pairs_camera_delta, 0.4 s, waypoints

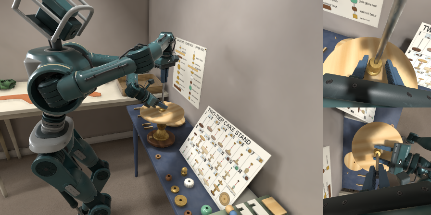R 13 -143 1070, -5 89 45, -68 30 -66, 9. L 8 -13 1133, 72 35 60, 45 42 -79, 42. Base. Camera 735, 4 -89 -45

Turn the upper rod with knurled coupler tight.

R: position x=-1 y=+0 z=+3 rotation rx=-1.9 ry=+44.8 rz=+23.3 grip=-9 | L: position x=+0 y=+0 z=+1 | base forward=+0 left=+0 turn_left=+0.0
